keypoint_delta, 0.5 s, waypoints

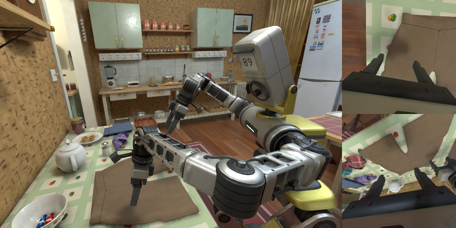R -21 285 684, -49 87 -8, 14 0 -99, 80. L -139 419 447, -27 96 -7, -16 3 99, 80. Base. Camera 1268, -1 31 95, 100 4 0

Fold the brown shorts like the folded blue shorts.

R531580407487498464515498490 L459523494470489480482491501 B500500500
